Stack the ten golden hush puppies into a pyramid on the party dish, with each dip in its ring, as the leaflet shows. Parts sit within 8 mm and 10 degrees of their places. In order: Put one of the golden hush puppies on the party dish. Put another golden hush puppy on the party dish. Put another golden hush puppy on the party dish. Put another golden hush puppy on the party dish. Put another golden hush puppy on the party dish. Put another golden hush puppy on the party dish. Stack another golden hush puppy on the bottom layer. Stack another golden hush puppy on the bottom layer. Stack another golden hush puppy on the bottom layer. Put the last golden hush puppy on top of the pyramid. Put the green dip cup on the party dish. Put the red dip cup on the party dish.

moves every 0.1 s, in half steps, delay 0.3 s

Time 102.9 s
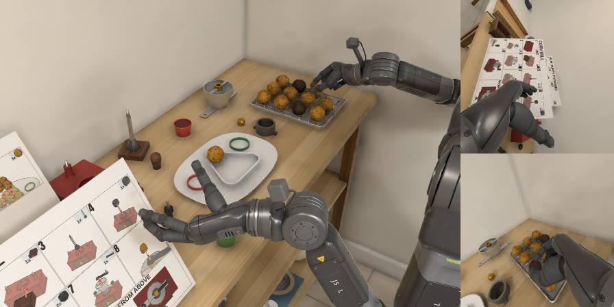C537 R561661542424565508510500599009t515529624i516563625m506543573r490540565l479539559e669658519 L476624389430485570569463562096t515512623i521394624m504394625r487393622l472396602e572684352

R514490512t500490500i500510500
R536498526500498500500t500485500i500515500
R558520543500494500500t500482500i500517500 L500498500
R566540550500492500500t500482500i500518500
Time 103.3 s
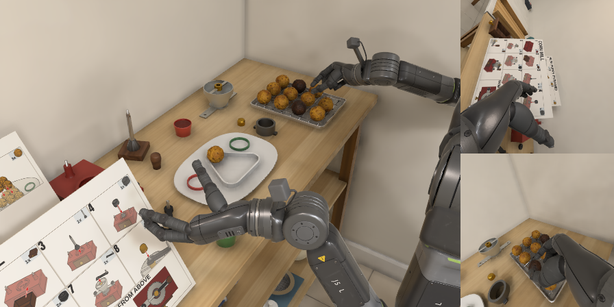C537 R562660543424565508510500599015t515526625i515568626m506543574r490540566l479539560e670657519 L476624389430485570569463562096t515512623i521394624m504394625r487393622l472396602e572684352

R562550550500494500500t500482500i500518500e586452481
R543548537501496502500t500486500i500513500e555472481
R524542522
R507530510
